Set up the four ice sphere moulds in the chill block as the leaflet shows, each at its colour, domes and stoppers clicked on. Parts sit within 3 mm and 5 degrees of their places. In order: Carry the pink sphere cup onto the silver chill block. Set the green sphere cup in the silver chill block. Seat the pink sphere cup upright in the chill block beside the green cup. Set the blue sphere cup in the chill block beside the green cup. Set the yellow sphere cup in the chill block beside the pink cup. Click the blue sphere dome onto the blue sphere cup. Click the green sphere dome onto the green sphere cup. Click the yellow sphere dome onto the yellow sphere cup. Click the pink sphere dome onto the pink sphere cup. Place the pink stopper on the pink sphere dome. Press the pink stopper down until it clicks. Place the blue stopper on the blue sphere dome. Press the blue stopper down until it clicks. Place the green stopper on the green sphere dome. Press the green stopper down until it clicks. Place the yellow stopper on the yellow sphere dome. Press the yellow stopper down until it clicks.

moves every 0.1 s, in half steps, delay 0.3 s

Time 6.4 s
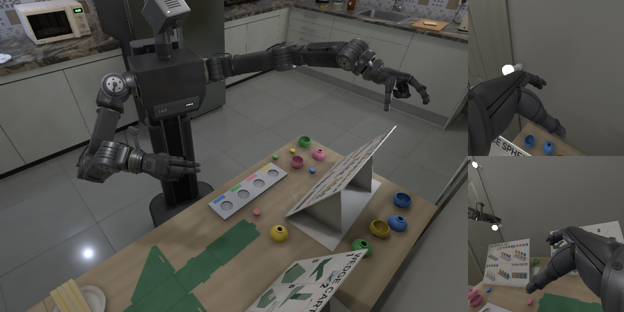C539 R471620387581542541557464426081t513489603i520589604m505590605r492533559l482532553e379658425 L618587409516564425403525500081t513511603i520411604m505410605r492466556l482468550e552589505

R487486502519502489500
R481478501532504483500e487506506
R473468499547504476500e478506510
R462458497561504469500e472506512
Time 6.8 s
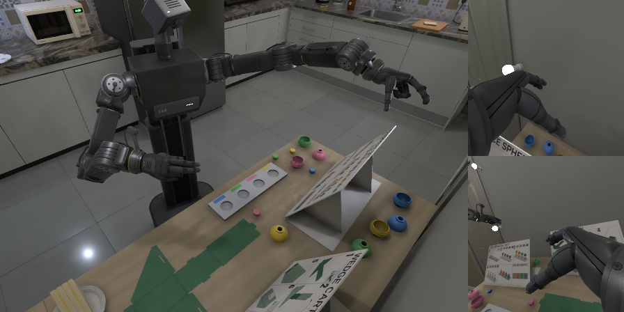C539 R470619387582539543556466424081t513489603i520589604m505590605r492534556l482533550e379659425 L618587409516564425403525500081t513511603i520411604m505410605r492466556l482468550e552589505

R451450492574504460500e468510517
R439444488589502453500e463512520
R426436482601498446500e457512522
R412432477611492440500e452512525
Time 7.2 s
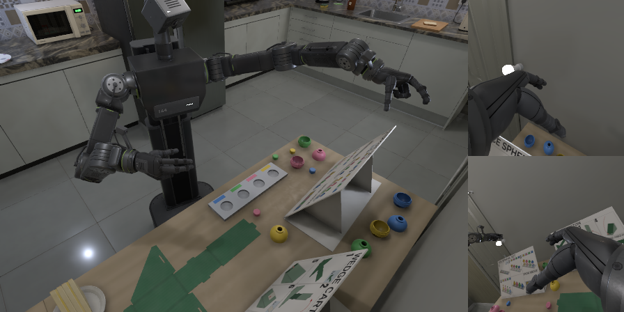C539 R465612387587511548549482415081t513489603i520589604m505590605r492534556l482533550e375660427 L618587409516564425403525500081t513511603i520411604m505410605r492466556l482468550e552589505

R400432469621486433500e448510527
R387436460631480426500e445508532
R374446452641470420500e442506536
R363458447648462413500
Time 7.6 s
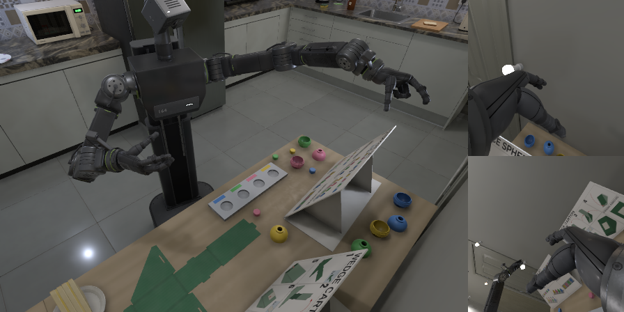C539 R450598382577448536554523419081t513489603i520589604m505590605r492534556l482533550e366661431 L618587409516564425403525500081t513511603i520411604m505410605r492466556l482468550e552589505

R356480440656454405500
R355504434662446396500 L497498502
R358530432666440389500
R367548435668438380500
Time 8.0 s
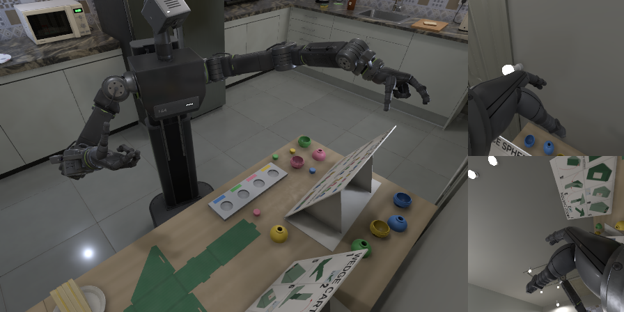C539 R430590373542410492580541456081t513489603i520589604m505590605r492534556l482533550e355662438 L618587409516564425403525500081t513511603i520411604m505410605r492466556l482468550e552589505

R383564444664438375500
R403574456661442370500
R422582470656448366500e437460542
R443584483652454367500e442454536
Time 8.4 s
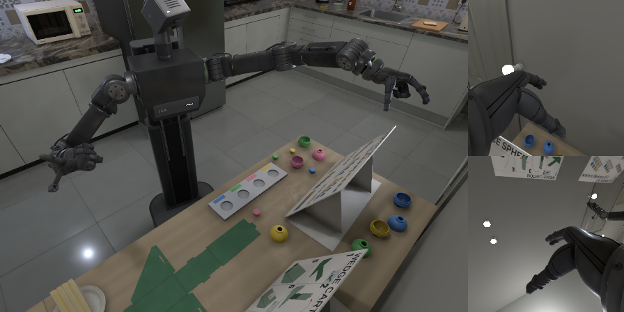C539 R406598360504439421599493510081t513489603i520589604m505590605r492534556l482533550e342658447 L618587409516564425403525500081t513511603i520411604m505410605r492466556l482468550e552589505

R460582498646462366500e446450531
R475576509639472370500e453446524
R489572519634482377500e460446520
R501566526626490387500e466446513
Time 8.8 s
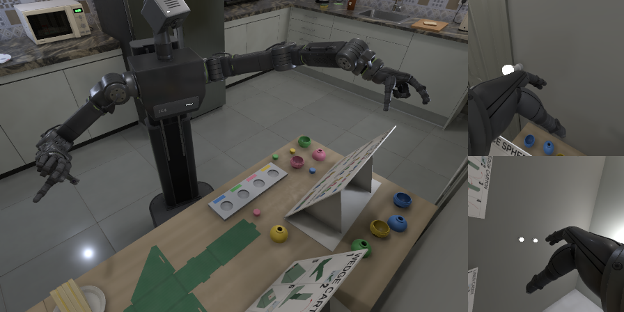C539 R395614355514518403561421495081t513489603i520589604m505590605r492534556l482533550e332651454 L618587409516564425403525500081t513511603i520411604m505410605r492466556l482468550e551589504

R507562532618498397500e472446509
R513556534610504409500e476450504
R515548536601508420500e481452501
R516542535591512432500e484460498
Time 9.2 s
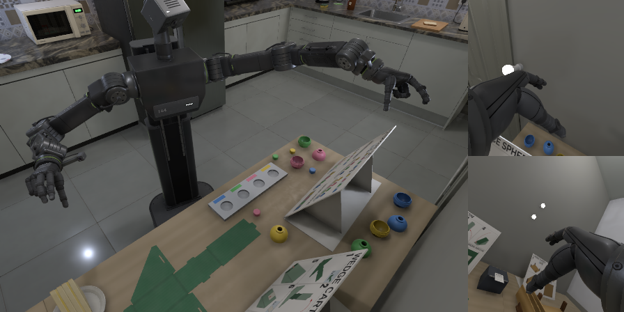C539 R396628360554559440501428430081t513489603i520589604m505590605r492534556l482533550e326643457 L618587409516564425403525500081t513511603i520411604m505410605r492466556l482468550e551589504

R515536533579514445500e488462496
R513530530566514455500e491466494
R509524525553512467500e494472494
R508518519538508477500e495480496
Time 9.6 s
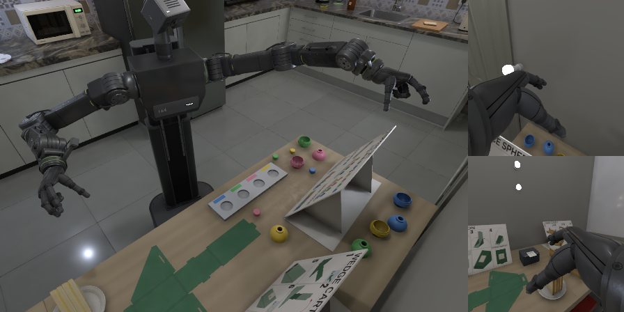C539 R399635366573558464478470407081t513489603i520589604m505590605r492534556l482533550e323636458 L618587409516564425403525500081t513511603i520411604m505410605r492466556l482468550e551589504

R506510513523504487500e496488498
R503504508e498490497
hold
hold
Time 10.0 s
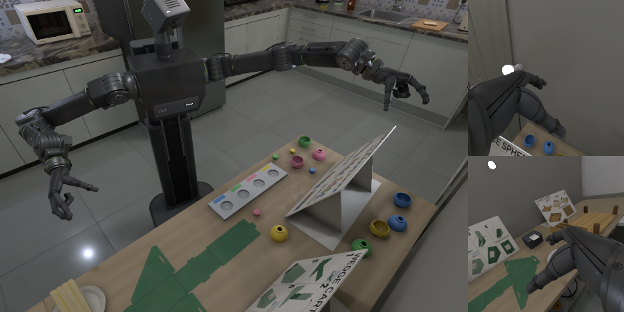C539 R401638369580553474470498405081t513489603i520589604m505590605r492534556l482533550e323633457 L618587409516564425403525500081t513511603i520411604m505410605r492466556l482468550e551589504

hold
hold
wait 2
R498496504
hold
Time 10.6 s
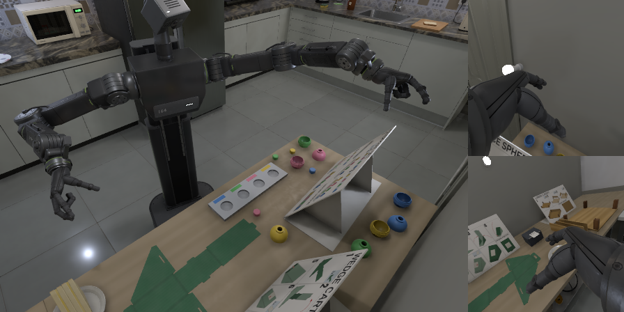C539 R401638369581553474470500405081t513489603i520589604m505590605r492534556l482533550e322633457 L618587409516564425403525500081t513511603i520411604m505410605r492466556l482468550e551589504

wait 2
R499498503
Le501508494
Le503522491
Le506532487
Le505538482
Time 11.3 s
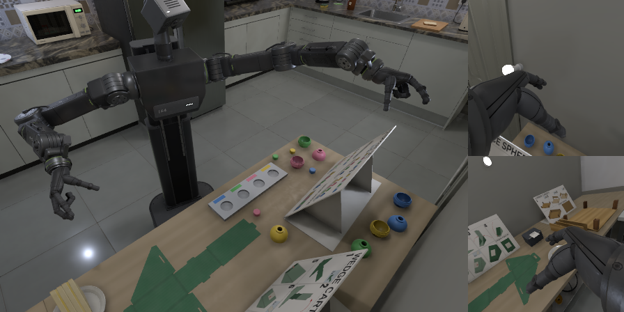C539 R401638369581553474470500405081t513489603i520589604m505590605r492534556l482533550e322633457 L618587409516564425403525500081t513511603i520411604m505410605r492466556l482468550e551589504

Le503538479
Le499540477
Le497538473
Le494538473
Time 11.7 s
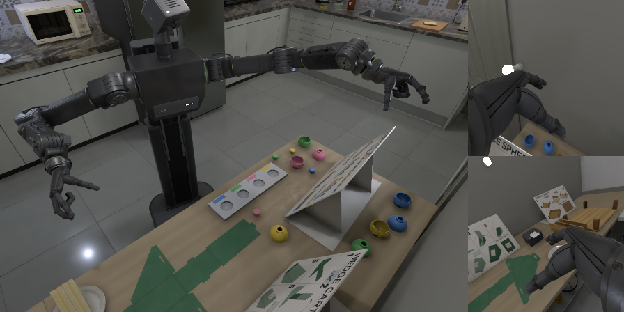C539 R401638369581553474470500405081t513489603i520589604m505590605r492534556l482533550e322633457 L618586409516565425403525500081t513511603i520411604m505410605r492466556l482468550e552595502

L499498503e490536468
Le488534467
Le484532465
L499500503e484526465
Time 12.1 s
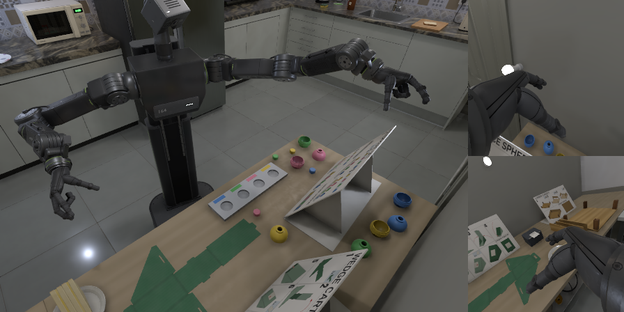C539 R401638369581553474470500405081t513489603i520589604m505590605r492534556l482533550e322633457 L618586409516565425403525501081t513511603i520411604m505410605r492466556l482468550e552601498

Le479526466
hold
hold
L499500503
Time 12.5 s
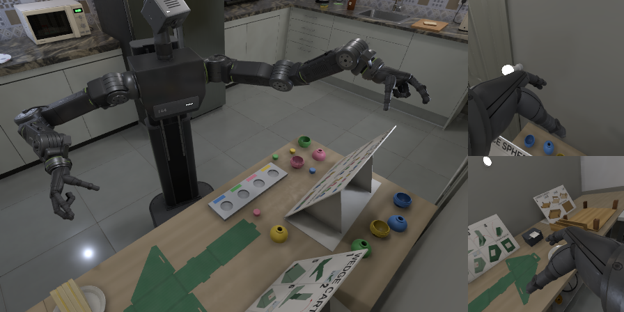C539 R401638369581553474470500405081t513489603i520589604m505590605r492534556l482533550e322633457 L618586409516564425403525501081t513511603i520411604m505410605r492466556l482468550e549606493

hold
hold
L492516517498502501500t500496501i500505501m500504500
L485534534499508503500t500495501m500505500
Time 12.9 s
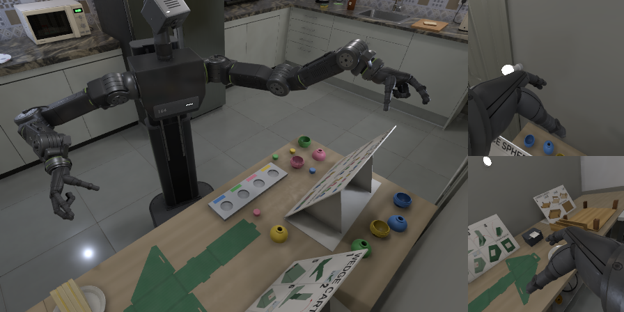C539 R401638369581553474470500405081t513489603i520589604m505590605r492534556l482533550e322633457 L618587409516564425403525500081t513511603i520411604m505410605r492466556l482468550e549607492

L474562558499516506500
L466582576498526508500
L459596586499532510500
L454602589501536512500
L450604587502536511500
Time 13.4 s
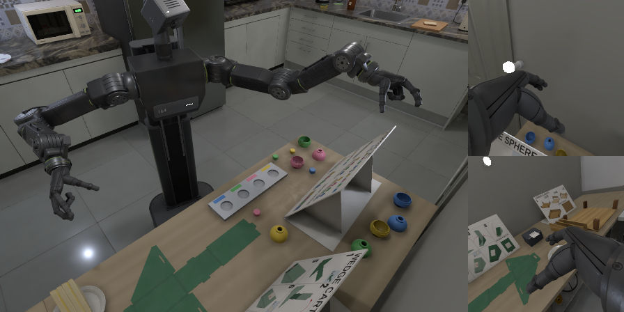C539 R401638369581553475470500405081t513489603i520589604m505590605r492534556l482533550e322633457 L615595416510564424403523506077t513506604i520416605m505415605r492466556l482468550e554620500

L449606582502534511500
L449610578502528511500
L448614573502520511500
L447618569502512511500
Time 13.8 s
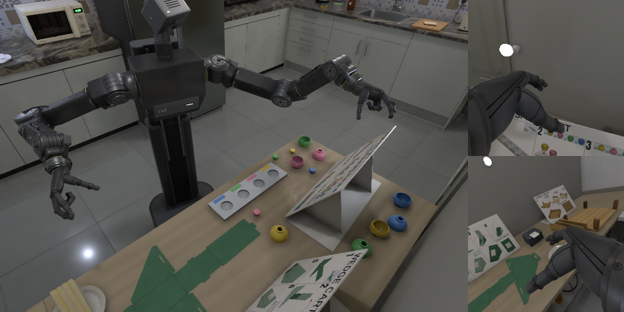C539 R401638370581553474470500405081t513489603i520589604m505590605r492534556l482533550e322633457 L608610428494564424404518522077t513506604i520416605m505415605r492466556l482468550e557636519

L447620564503504512500e464572594
L448624559503496512500
L448626552503488512500
L446630546502484511500
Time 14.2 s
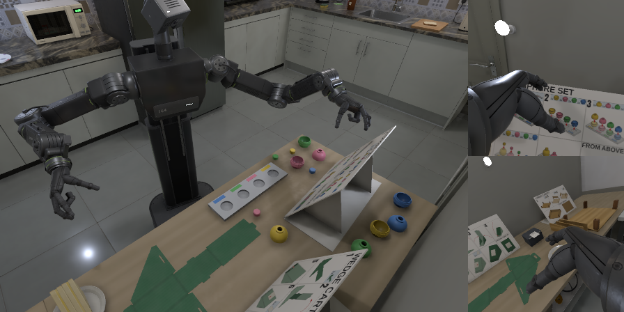C539 R401638370581553474470500405081t513489603i520589604m505590605r492534556l482533550e322633457 L599631441483564425406512532077t513506604i520416605m505415605r492466556l482468550e553648537

L445630540502480511500
L446632534501478512500
L447628528501480512500
L455612523501484509500
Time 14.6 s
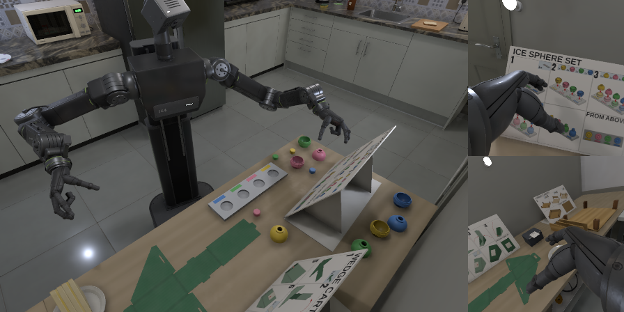C539 R401638370581553474470500405081t513489603i520589604m505590605r492534556l482533550e322633457 L591649448485564425404507526077t513506604i520416605m505415605r492466556l482468550e544661548

L465588519500490507500
L477554513
L488528508
hold
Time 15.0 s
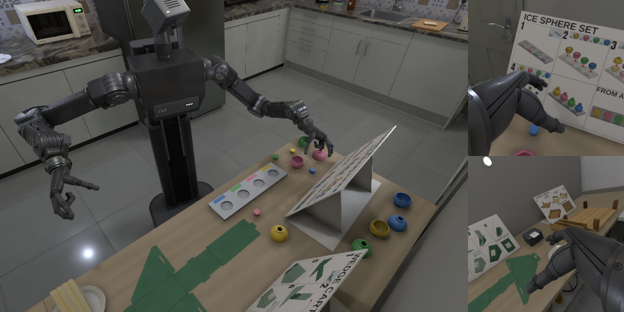C539 R401638370581553474470500405081t513489603i520589604m505590605r492534556l482533550e322633457 L584669453489564424401502515077t513506604i520416605m505415605r492466556l482468550e531672552

hold
hold
hold
hold
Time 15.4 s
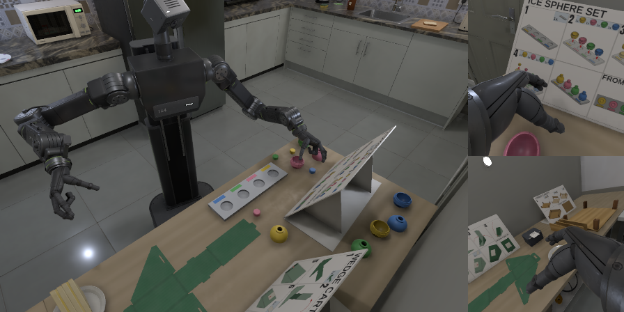C539 R401638369581553474470500405081t513489603i520589604m505590605r492534556l482533550e322633457 L582674454489563423401500514077t513506604i520416605m505415605r492466556l482468550e529674553

hold
L503498501
hold
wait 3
L490506517
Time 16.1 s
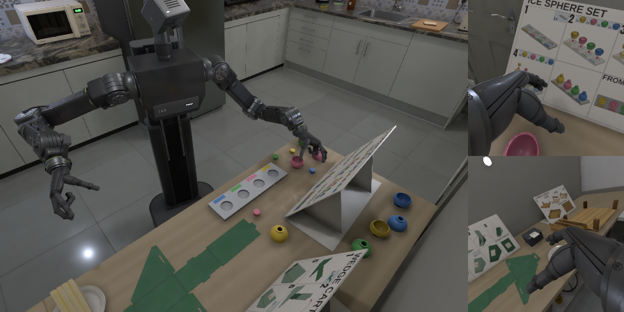C539 R401638369581553474470500405081t513489603i520589604m505590605r492534556l482533550e322633457 L582674454489563423401500514077t513506604i520416605m505415605r492466556l482468550e529674553

L477516534
L461530557
L450540572
L453552570
L461556557e444500560
